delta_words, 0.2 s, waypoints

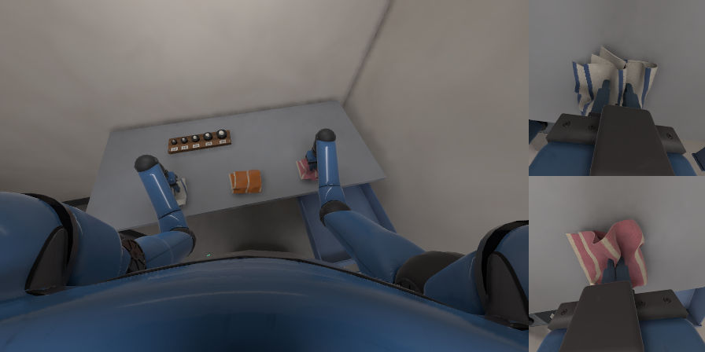R 246 764 487, 0 100 0, 99 0 16, 6. L -437 770 364, 0 100 1, 98 0 22, 27. Base. Camera 1586, 0 87 50, 100 0 0

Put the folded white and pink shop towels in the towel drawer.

R down 1 away 1 tipaway 0 close 1 L down 6 near 1 tipaway 0 close 19 B500500500
